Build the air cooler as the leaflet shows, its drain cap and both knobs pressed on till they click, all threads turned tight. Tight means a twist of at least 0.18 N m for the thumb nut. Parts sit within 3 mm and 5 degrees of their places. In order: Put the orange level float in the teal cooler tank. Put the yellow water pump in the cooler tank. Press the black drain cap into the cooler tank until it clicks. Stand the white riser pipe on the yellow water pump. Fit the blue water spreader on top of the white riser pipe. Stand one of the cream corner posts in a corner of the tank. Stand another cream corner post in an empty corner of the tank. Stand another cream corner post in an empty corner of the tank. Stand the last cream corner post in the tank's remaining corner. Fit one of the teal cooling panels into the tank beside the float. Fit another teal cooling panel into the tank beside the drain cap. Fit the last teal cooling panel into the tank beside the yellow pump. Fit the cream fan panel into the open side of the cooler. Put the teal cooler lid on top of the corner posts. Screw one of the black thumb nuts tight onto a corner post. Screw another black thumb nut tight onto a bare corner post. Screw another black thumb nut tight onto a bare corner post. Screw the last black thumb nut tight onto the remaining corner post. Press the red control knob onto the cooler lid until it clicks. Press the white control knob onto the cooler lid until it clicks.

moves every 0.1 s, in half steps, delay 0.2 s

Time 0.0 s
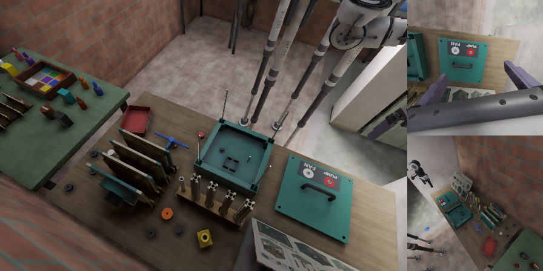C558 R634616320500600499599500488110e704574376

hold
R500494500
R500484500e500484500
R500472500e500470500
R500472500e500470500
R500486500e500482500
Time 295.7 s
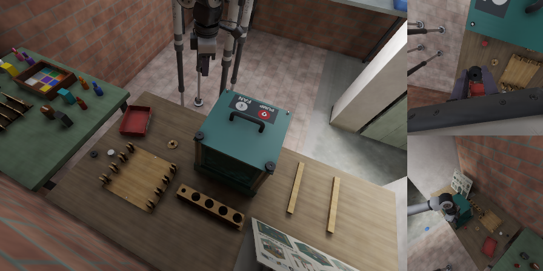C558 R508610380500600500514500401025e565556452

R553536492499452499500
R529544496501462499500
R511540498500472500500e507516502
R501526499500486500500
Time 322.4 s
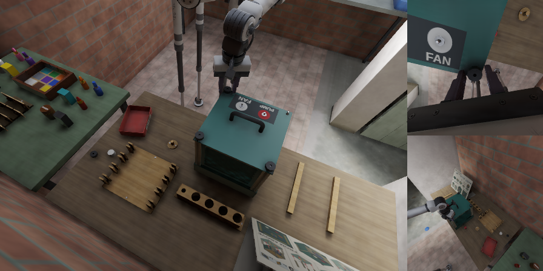C558 R523629378500600499403500475038e570566456

R500500500500378500500e499500499
R500500500500386500484
R500500500500426500500
hold
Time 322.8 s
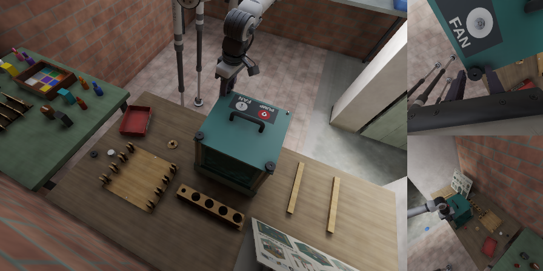C558 R523629378500600499462499407038e570563456

hold
R500500500500500500492
hold
hold
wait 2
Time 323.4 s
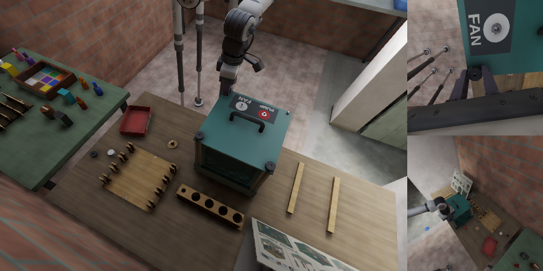C558 R523629378500600499468499405026e569562456

R500500500500548500500
R500500500500598500500
R500500500500620500500
R500500500500622500500e510536496
R500500500500622500500
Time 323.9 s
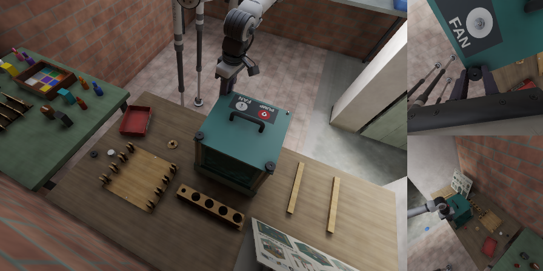C558 R523629378500600499423500436026e571566456

R500500500500622500500
R500498500500622500500
R499498499500622500500
R499498499500622500500
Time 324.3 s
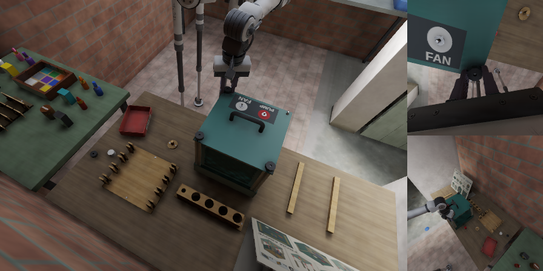C558 R524629378500600499402500519026e572573455

R499498499500622500500
R499498499500622500500
R497498500500622500500
R497498500500622500500
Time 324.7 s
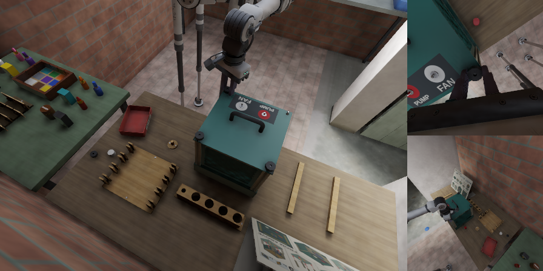C558 R524629378501600499451501587026e573578454

R497498500500622500500
R497498500500622500500
R499498501501622501500
R499498501501622501500
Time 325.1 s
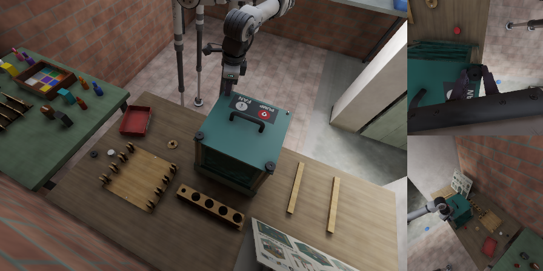C558 R524629378501600499536500593026e573582454

R499498501500622500500
R499498501500622500504e499496499
R499498501500618500500e499484501
R500500500500490500500e501504501
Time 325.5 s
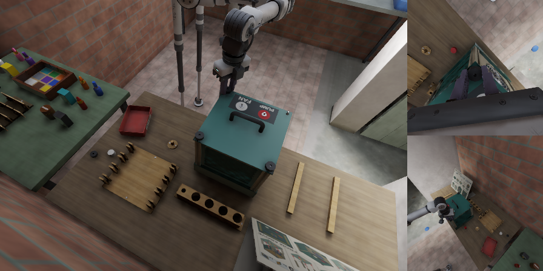C558 R524629378500600499594500533025e573584453

hold
hold
R500500500500494500504
R500500500500498500500
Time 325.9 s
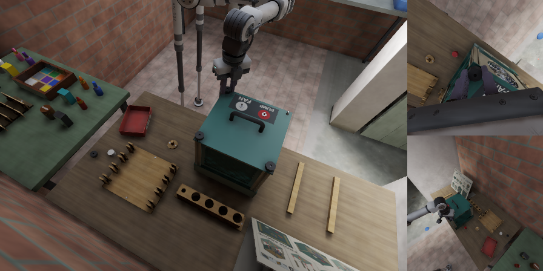C558 R524629378500600499593500537025e573585453

R500500500500498500513
hold
hold
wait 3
R500498500
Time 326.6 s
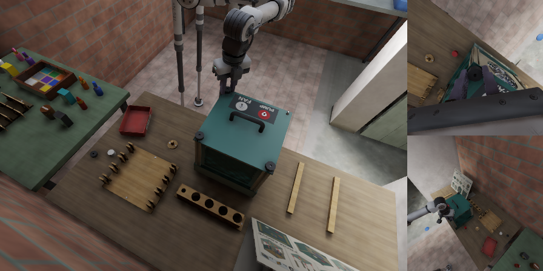C558 R524629378500600499593500537038e573585453

R500484500500498500500
R500464500500494500500e497464503
R497446500500484500500e491434502
R493440498500474500506e489436500
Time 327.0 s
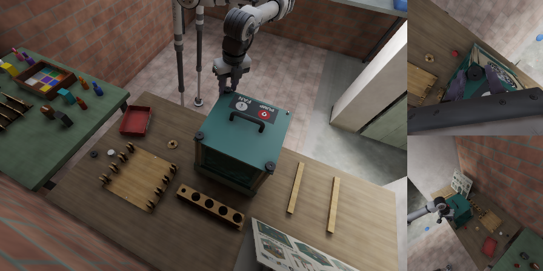C558 R523627378500600499592500538038e573582453

R475458493500468500500e486454488
R457484488500466500500e483472472
R431508481500462500500e475482452
R410524476500456500500e469492436
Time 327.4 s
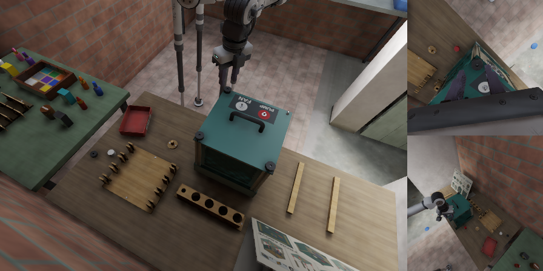C558 R520617377500600499584500555038e570571451

R399530473500452500500e461492427
R395532471500450500500
R395530471500450500500
R395530471499450501500
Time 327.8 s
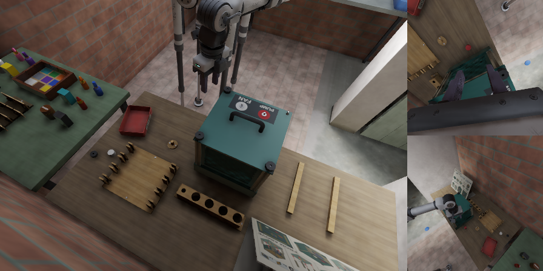C558 R501622372501600499562500579044e562569436

R396532473499450501500
R396532473499450501500
R396532473500452500500
R395530471499450501500
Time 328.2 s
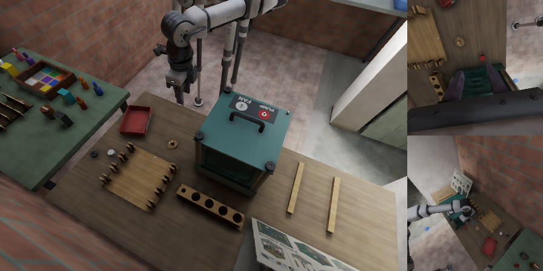C558 R480629366500600499530500595044e549568420

R395530471499450501500
R395530471499450501500
R396532473500450500500
R395532471500450500500
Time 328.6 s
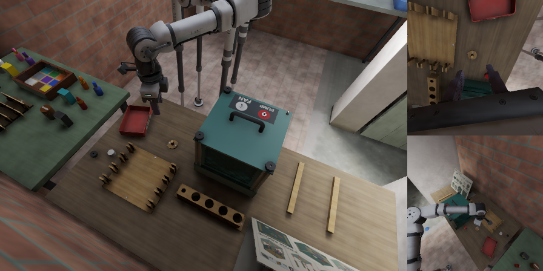C558 R455636359500600499490501600044e532569407

R395532471499450501500
R396530473499452501500
R396530473499452501500
R394530473500450500500
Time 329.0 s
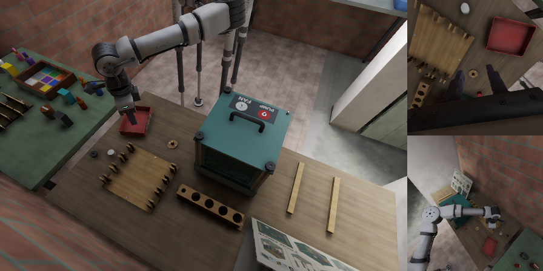C558 R436642353500600500460500591044e512573397

R395532471500450500500
R396532473497450500500
R403538475497450500500
R412544475499450501500
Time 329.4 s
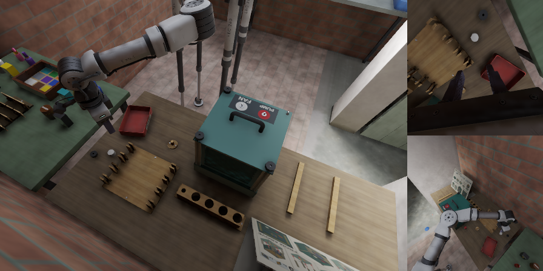C558 R414648347500600500430500571044e488579393

R429556478499450501500
R441566483499452501500
R459576488500452500500
R473582492500454500500
